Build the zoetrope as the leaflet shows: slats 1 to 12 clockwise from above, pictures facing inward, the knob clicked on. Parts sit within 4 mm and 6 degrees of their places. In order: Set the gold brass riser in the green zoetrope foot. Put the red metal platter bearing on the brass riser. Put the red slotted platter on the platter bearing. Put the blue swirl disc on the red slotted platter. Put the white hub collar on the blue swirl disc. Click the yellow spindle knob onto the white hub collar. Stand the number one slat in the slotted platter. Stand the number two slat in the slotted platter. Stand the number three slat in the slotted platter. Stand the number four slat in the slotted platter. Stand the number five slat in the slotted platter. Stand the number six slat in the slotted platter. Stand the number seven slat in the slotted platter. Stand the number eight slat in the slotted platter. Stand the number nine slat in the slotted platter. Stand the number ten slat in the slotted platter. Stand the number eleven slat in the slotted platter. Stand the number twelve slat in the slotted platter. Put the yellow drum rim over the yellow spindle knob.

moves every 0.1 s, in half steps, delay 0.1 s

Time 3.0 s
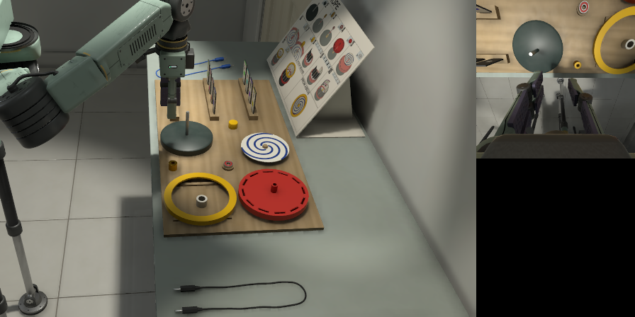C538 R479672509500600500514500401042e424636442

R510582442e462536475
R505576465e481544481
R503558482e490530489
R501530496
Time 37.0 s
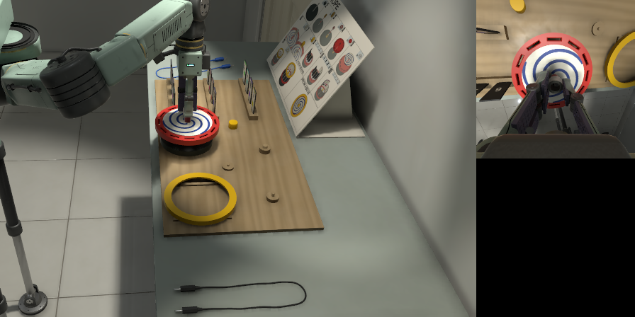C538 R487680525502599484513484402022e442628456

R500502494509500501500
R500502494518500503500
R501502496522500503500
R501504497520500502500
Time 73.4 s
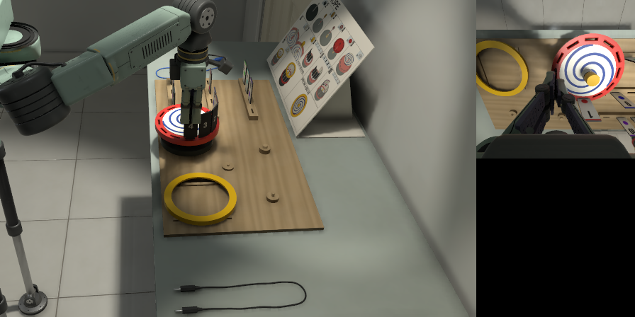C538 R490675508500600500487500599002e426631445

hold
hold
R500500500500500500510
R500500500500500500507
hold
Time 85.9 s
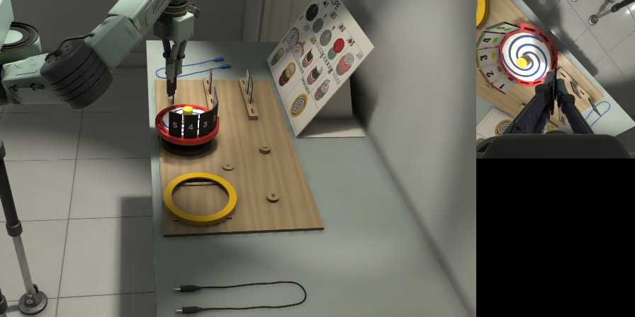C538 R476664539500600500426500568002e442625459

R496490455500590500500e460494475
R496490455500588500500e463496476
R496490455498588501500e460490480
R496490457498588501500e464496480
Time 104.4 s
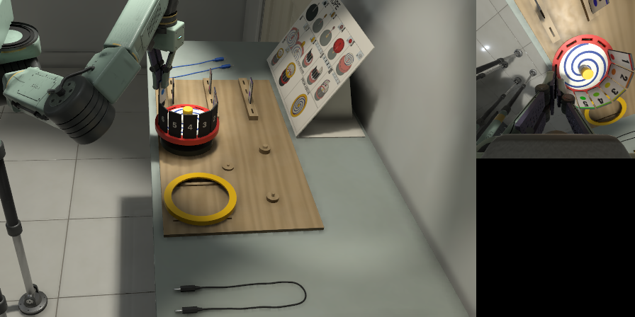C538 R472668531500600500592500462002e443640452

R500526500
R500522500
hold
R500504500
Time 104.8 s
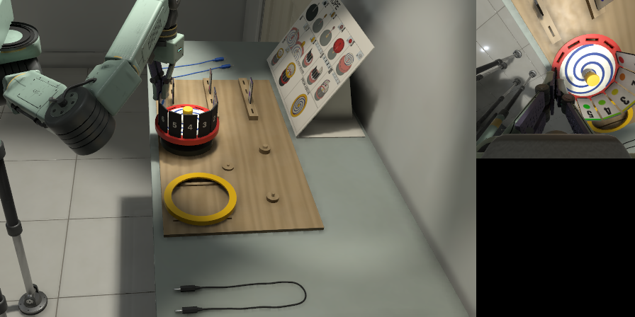C538 R472675531500600500593500462002e443644451

hold
hold
R500500500500500500510
R500500500500500500507
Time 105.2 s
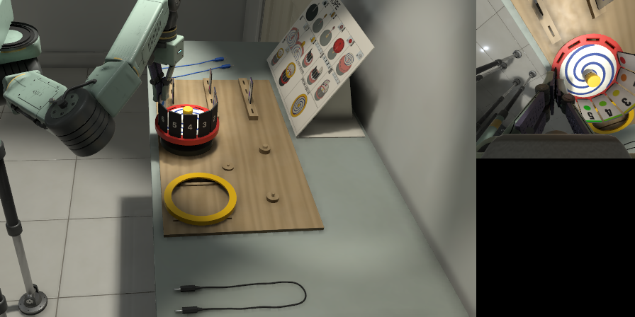C538 R472675531500600500592500462002e443644451

hold
hold
R500486500500500500509
R500464500
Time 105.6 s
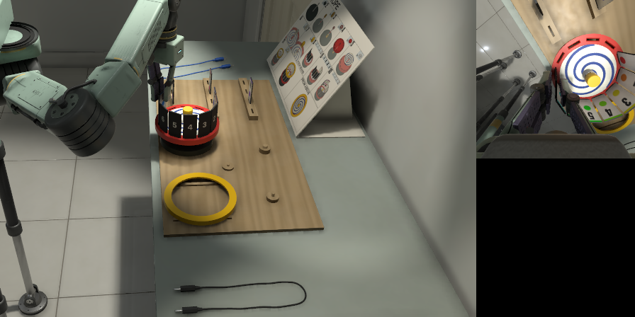C538 R472675531500600500592500462013e443644451

R503452501500502500500
R503456503500506500500
R509472508500522500500e495466510
R517486513500542500500e494458513
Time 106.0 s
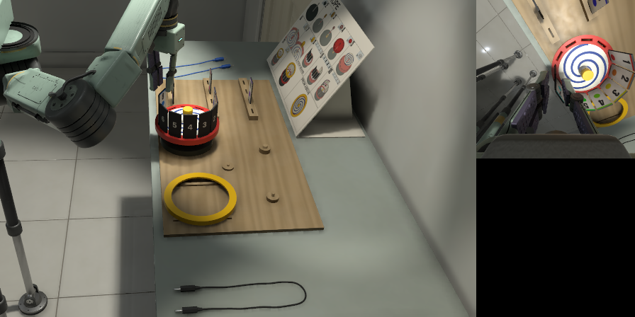C538 R472666531500600500591500459022e443638453

R527498518500564500500e495456516
R533506525500578500500e497452522
R537512528500586500500e498450526
R537512528500588500500e501456527
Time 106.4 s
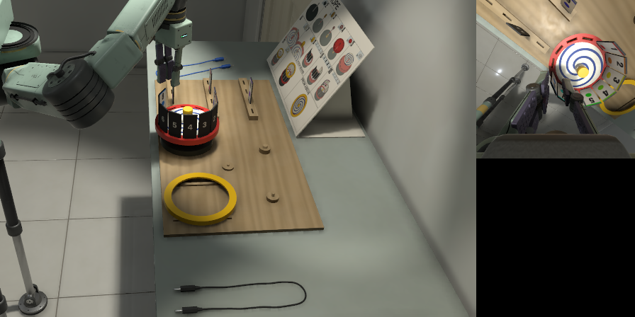C538 R478666536500600500562500421022e443628457

R537514528500586500500e517484526
R537516528501586497500e531508524
R537516528501588497500e533510525
R537516528499588498500e532508525
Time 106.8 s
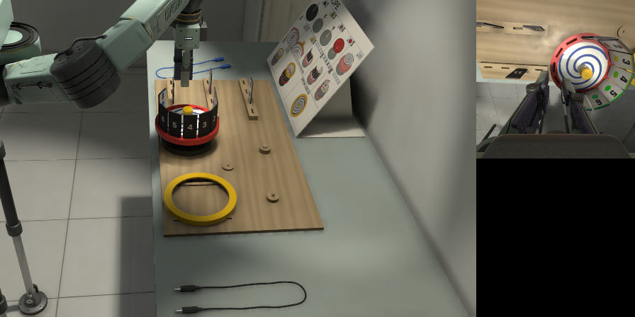C538 R485669541499600500511500401022e446626462

R537516528500588500500e530508528
R538518527500588500500e530510528
R537518528502590499500e530512528
R537516528501588497500e524502528
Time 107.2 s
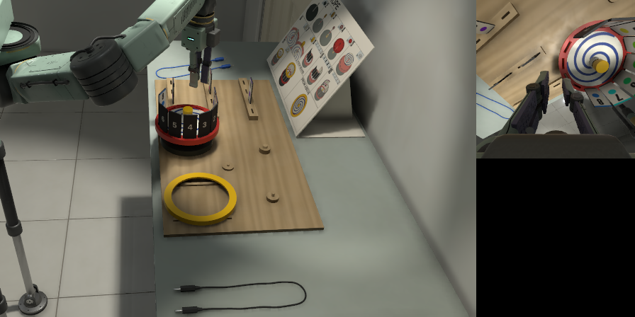C538 R494673547499600500443499418022e454628469

R537516528499586498500e526510529
R534516527499584498500e525506530
R531516524500574500500
R523510518502556499500
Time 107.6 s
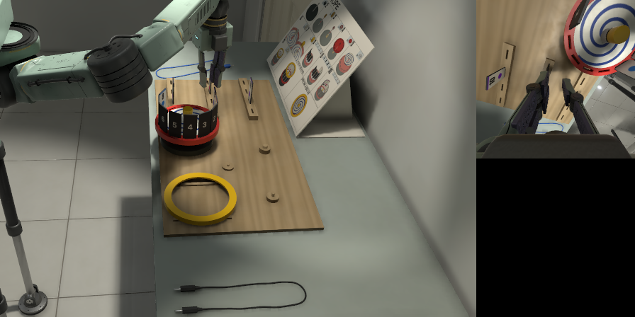C538 R501676553500600500406499466022e459629475

R514506510501536497500e510508511
R506502504
R503500501500504500500
hold
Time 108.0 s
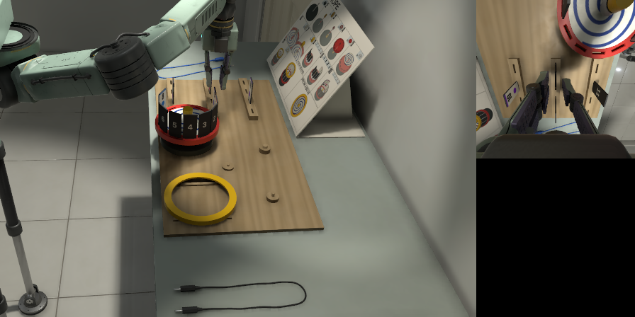C538 R504677555500600500401500487022e461630477

hold
R499518498500498500491
R499536498
R499546498
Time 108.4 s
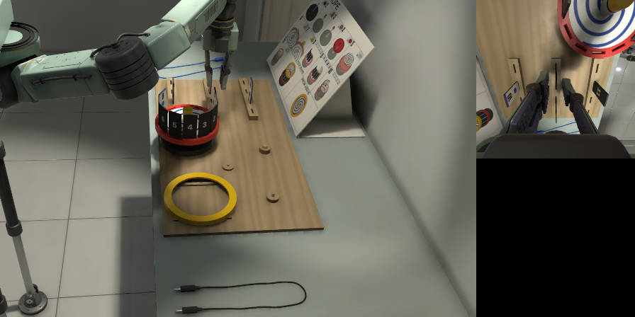C538 R504680555500600500401500487019e461631476

R499540498500500500484
R499524498
R500508500
hold
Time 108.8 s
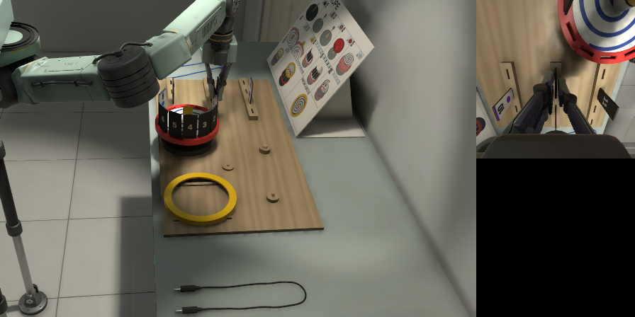C538 R504686555500600500401500487003e461634475

hold
hold
R500496500
R500472500500498500500
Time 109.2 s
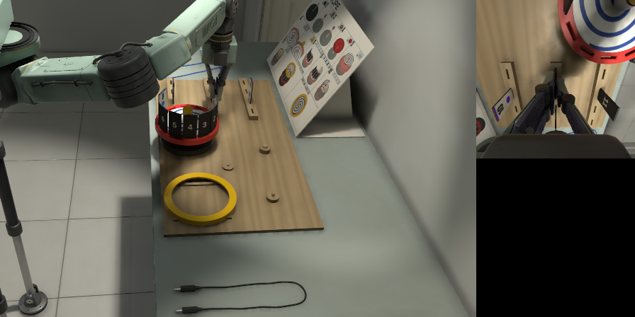C538 R504686555500600500401500487002e461634475

R497442497500492500500
R487424494500474500500
R479422488500454500500
R470442480500430500500
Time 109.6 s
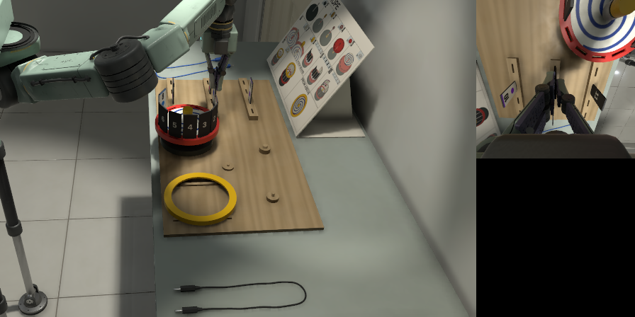C538 R502674554500600500403500474002e459629475

R462464475498414501500
R458478474498408501500
R458480474499406503500e492520475
R460480473499406503500e481500475
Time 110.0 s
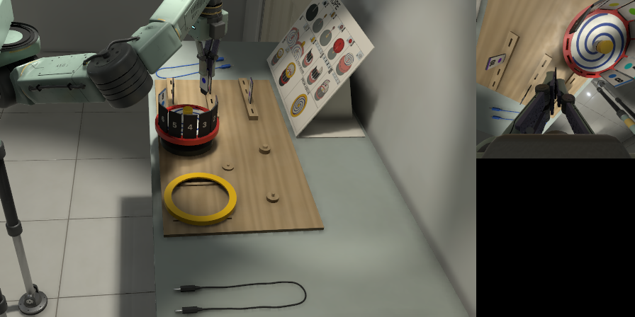C538 R495667549501600500430501429002e458632471

R460480473498404501500e479496473
R458478474500406500500e474492473
R458480474501404502500e470488474
R460480473499406503500e474492477
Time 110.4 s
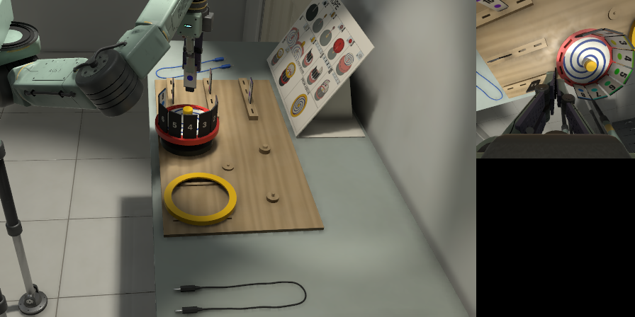C538 R485662543501600500499500400002e452631464

R460480475498410501500e478498478
R468484481500426500500e479494482
R479490486500448500500e487500487
R489496493499472503500e499504498
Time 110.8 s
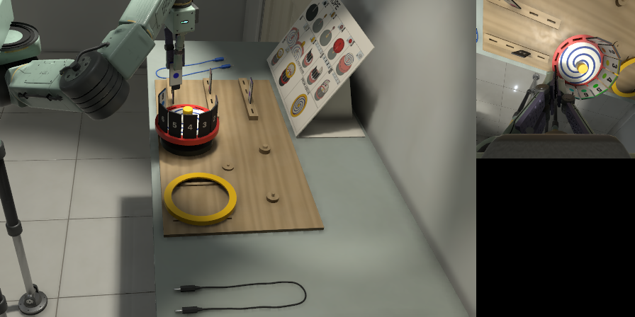C538 R478658539501600500554500416002e448631460

R495498497e502504499
R500498500500498500500e500498500
R500500500
R500502500500500500500
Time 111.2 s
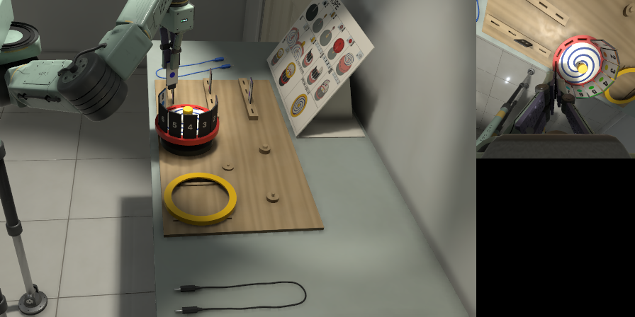C538 R477658538500600500561500421002e448631460

R500504500
R503518501
R503538501
R503556501
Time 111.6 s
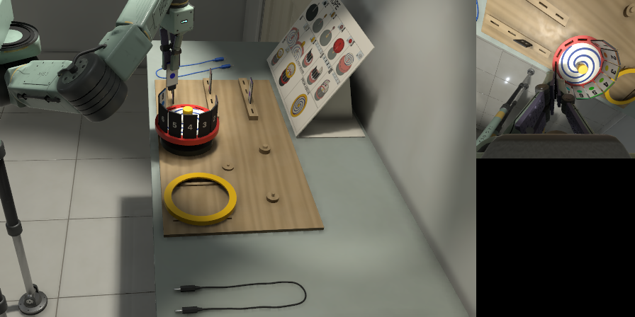C538 R477660538500600500561500421002e448633459

R500562500
R500550500
R500536500e498514492
R500526500e492498494
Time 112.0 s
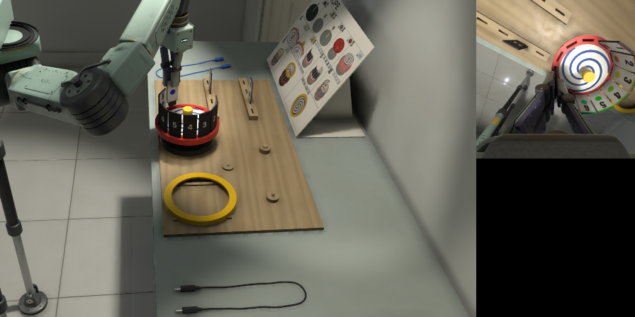C538 R477672538500600500561500421002e449638457

R500520500e490492495
R500512500e492494496
hold
hold
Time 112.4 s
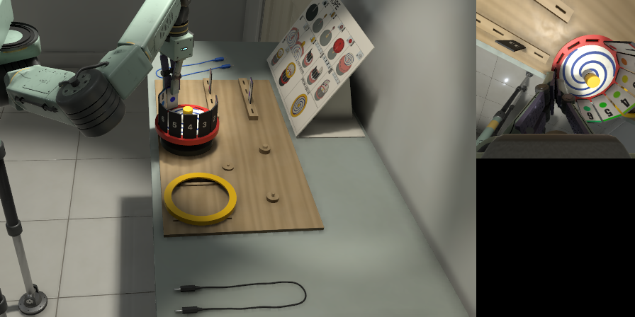C538 R477675538500600500561500421002e447637456

hold
hold
R500500500500500500510
R500500500500500500507
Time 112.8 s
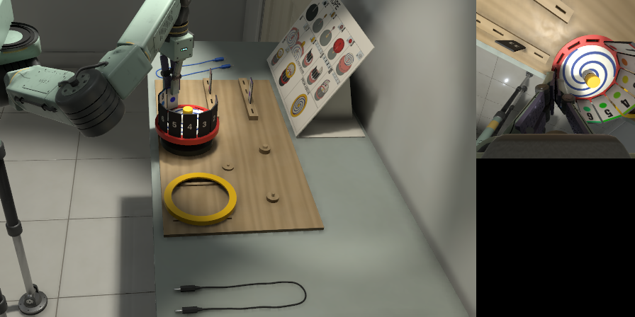C538 R477675538500600500561500421002e447637456

hold
hold
R500500500500500500509
R500486500
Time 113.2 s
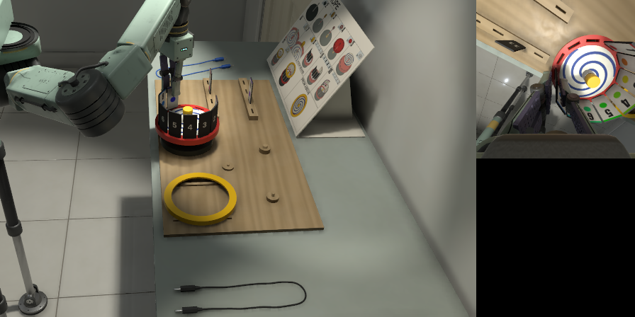C538 R477675538500600500561500421013e447637456

R500462500
R503454503500506500500
R511464507500514500500
R526484517500532500500
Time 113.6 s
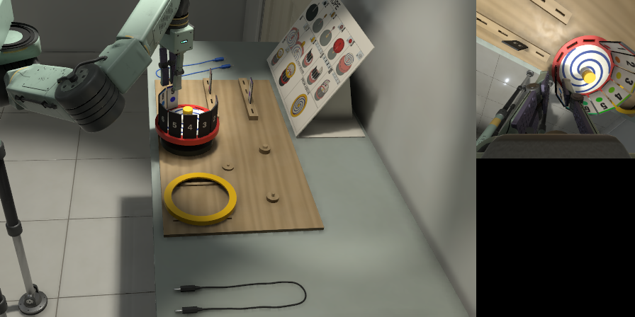C538 R478668539500600500559500419022e447633458

R545496529500552500500
R562504541500570500500
R570510546500584500500
R575516549499592498500e540486558
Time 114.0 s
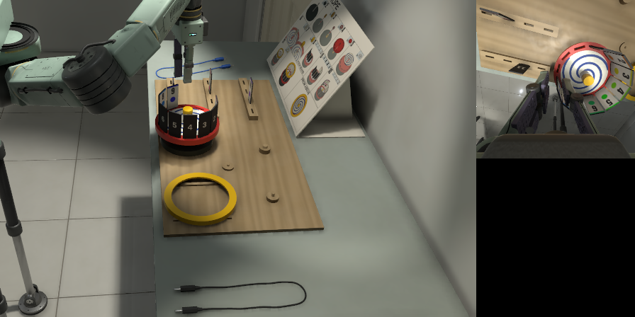C538 R488668545499600500521500402022e452626467

R577518548499592498500e547502558
R578520550501592497500e551518559
R578520550501592497500e544510563
R576520551501590497500e536500566
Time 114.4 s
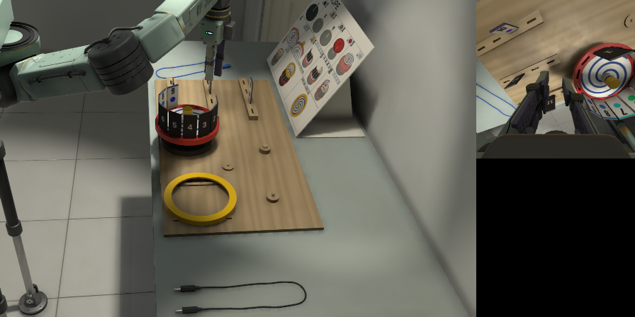C538 R504671555499600500456499410022e462628481

R578520550501590497500
R576520551499590498500
R573520548499586498500
R562516541501574497500
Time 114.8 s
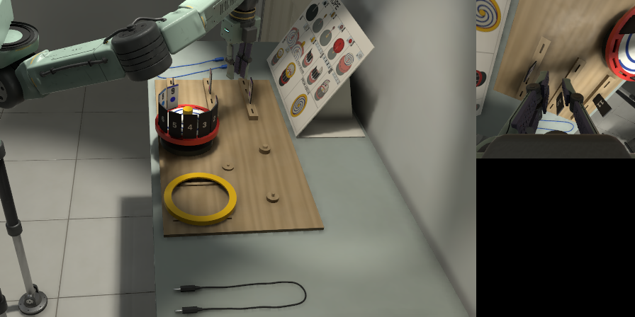C538 R520675566499600499411499454022e468627496

R545512527501554497500
R524506515501530497500
R511504507499512498500
hold
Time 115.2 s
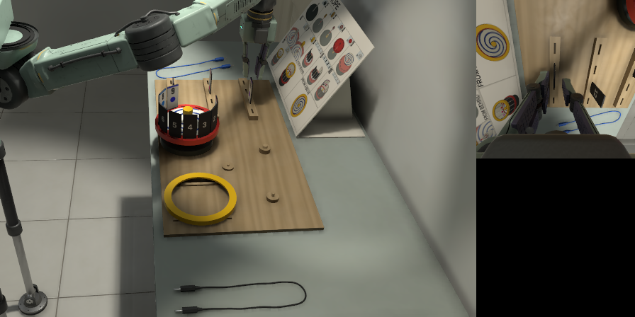C538 R528677571499600500401499486022e470628503

R500500500499500498500
hold
R500500500500500500491
R500512500
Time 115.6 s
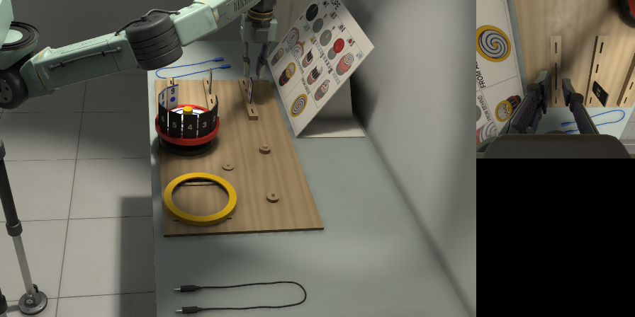C538 R528677571500600500401500487022e470628503

R499530498
R499540496
R499542498502500499487
R500532500
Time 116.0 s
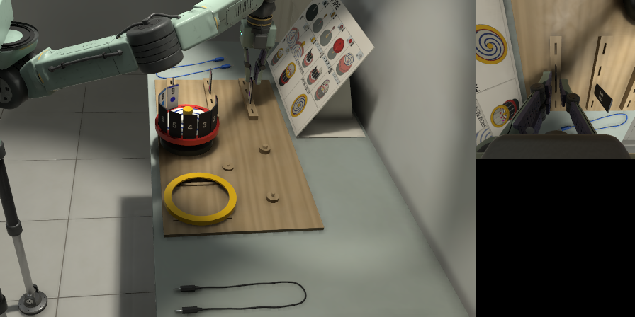C538 R528683571500600500401500487012e471631501

hold
hold
hold
hold
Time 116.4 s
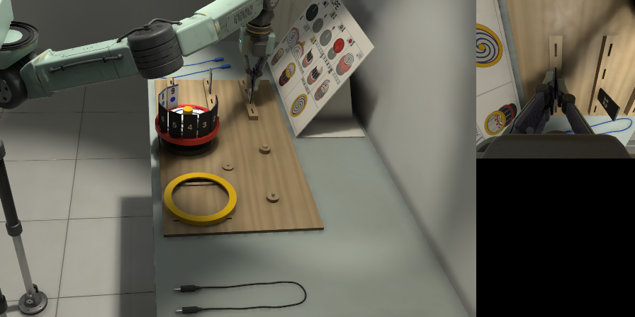C538 R528686571500600500401500487002e471632500

hold
R500484500
R497456499500496500500
R487426492500486500500
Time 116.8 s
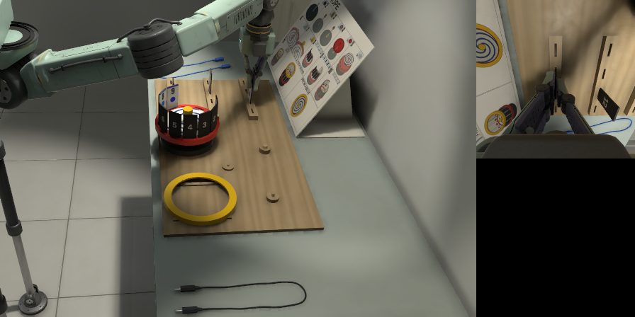C538 R528684571500600500401500487002e471630501

R470408480498470501500e484480482
R451414466498448501500e481486460
R431436451498428501500
R420458442499416503500
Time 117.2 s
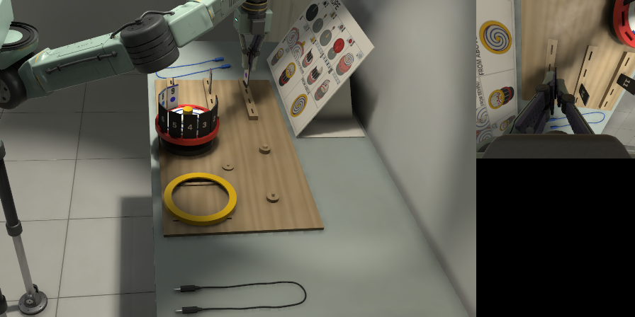C538 R522669567501600500406501466002e468627497

R413474440499410503500
R413482440499408503500
R413484440499406503500e463510426
R416484441499410503500e463512432
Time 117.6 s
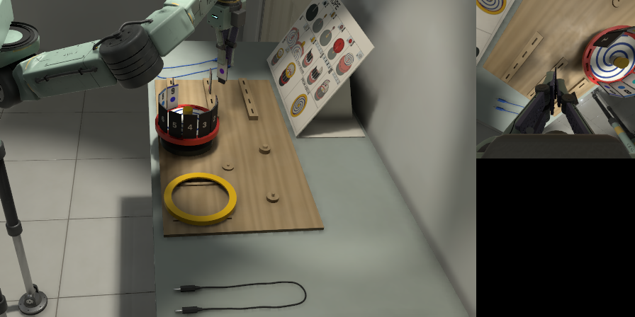C538 R503661554502600500451501413002e459627476

R421484444499416503500e469522439
R434488454499430503500e479526454
R451492466499446504500e479512467
R473496482499470503500e484498482
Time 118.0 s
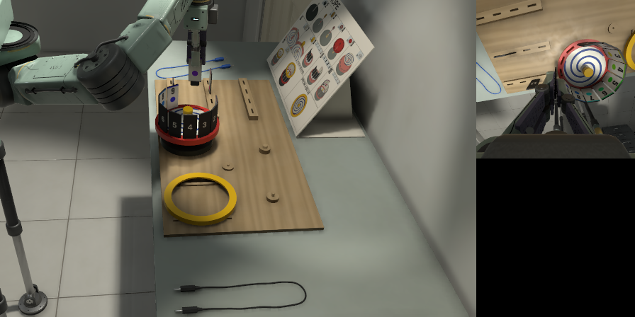C538 R488658543501600500504500400002e453631466

R489498491499488503500e491494492
hold
hold
R500504500
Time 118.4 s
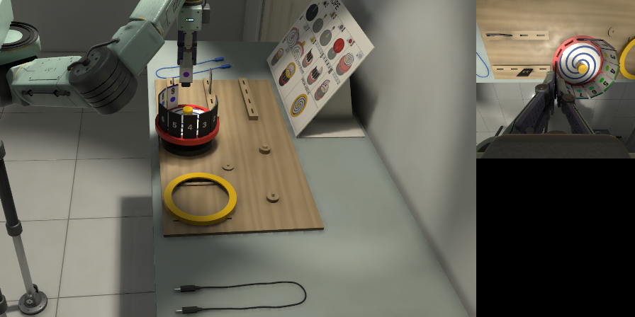C538 R485658541500600500513500401002e452630465

R500522500
R502542499
R502556499
R500560500e493514485
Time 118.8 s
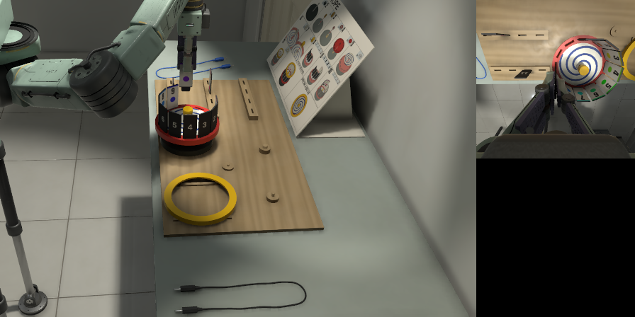C538 R486664541500600500513500401002e453634463

R500550500e487498487
R500532500e487490492
R500524500e492496494
R500522500
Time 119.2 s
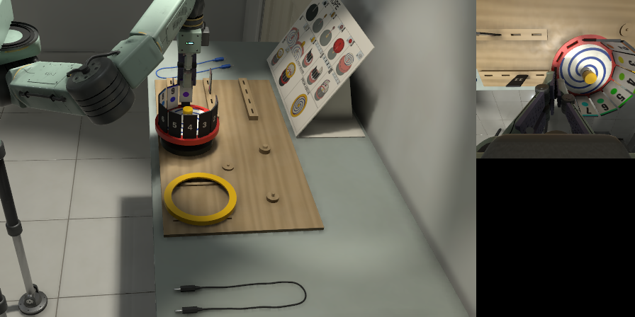C538 R486672541500600500513500401002e451634461

R500512500
R500504500
hold
hold
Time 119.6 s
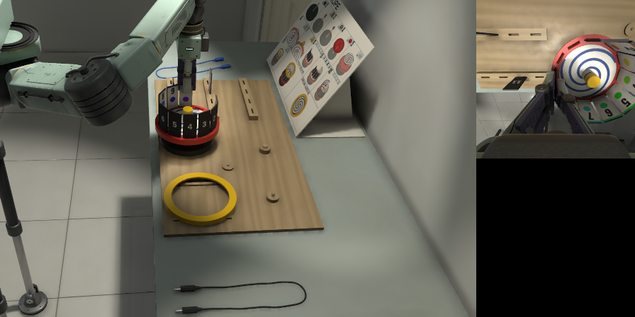C538 R486675541500600500513500401002e450634461

hold
hold
hold
hold
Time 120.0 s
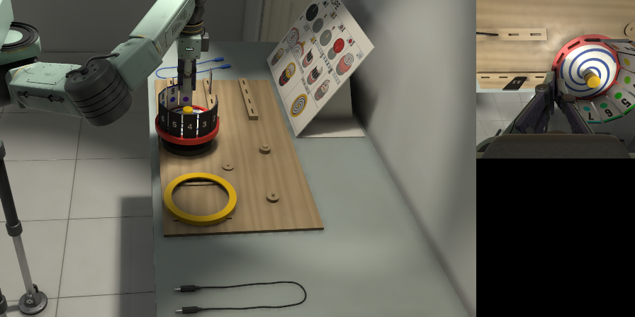C538 R486675541500600500513500401002e450634461

hold
hold
R500500500500500500510
R500500500500500500507
hold
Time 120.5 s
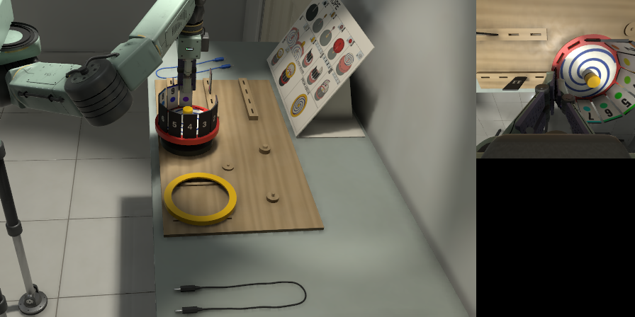C538 R486675541500600500513500401004e450634461

hold
R500488500500500500509
R500466500
R498448501
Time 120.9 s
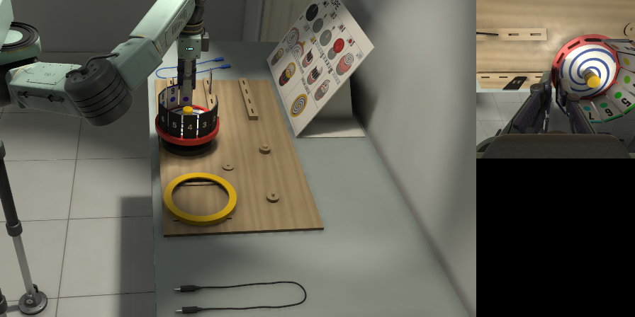C538 R486674541500600500513500401018e450633461

R499448503
R498460507500512500500
R494482515500532500500
R489500525500552500500
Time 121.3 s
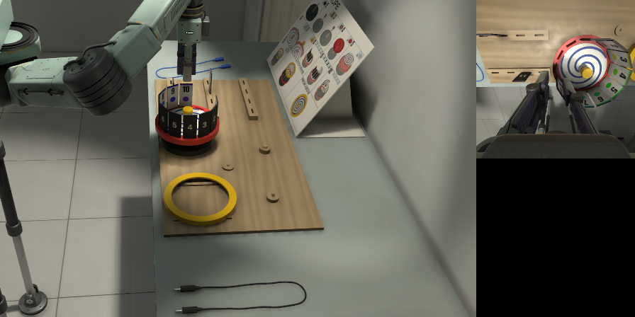C538 R485664542500600500507500400022e449628464

R485514537500570500500e506482517
R482524542500582500500e515494520
R481528544500586500500e522506522
R482530542500586500500e524510522
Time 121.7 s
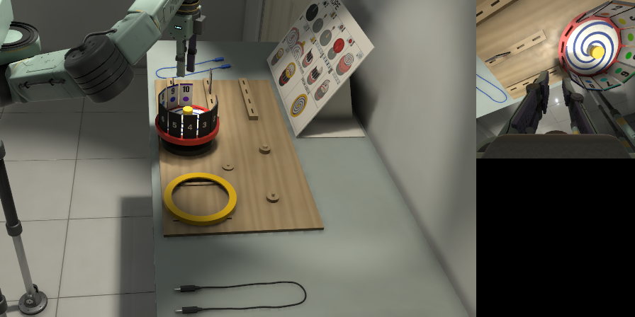C538 R482668550500600500456500410022e452626468

R483530544502586499500e525508524
R483530544502586499500e527514525
R482530542500584500500e527516525
R484526535500574500500e526520523
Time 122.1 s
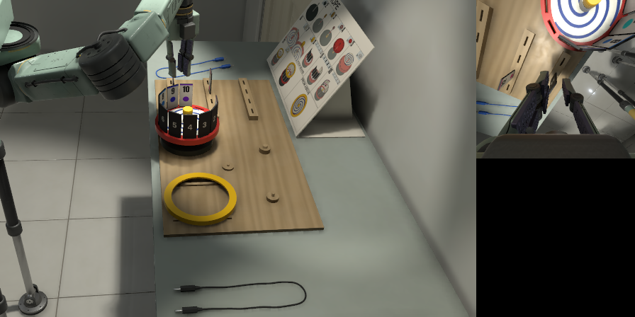C538 R478674559500600500412500452022e457628473

R486518528502558499500e516508518
R491512518502536499500
R496506508500516500500
hold
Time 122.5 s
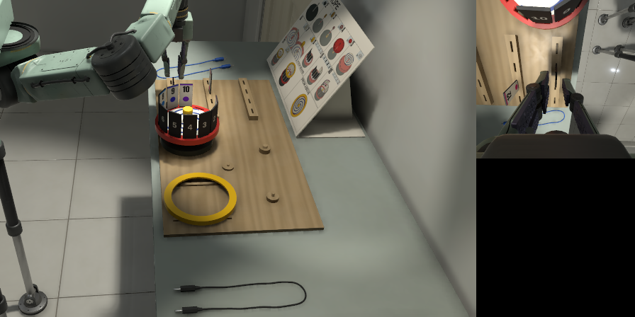C538 R476677564500600500401500485022e459629476

hold
R500516500500500500491
R501536497
R501544497500498500500
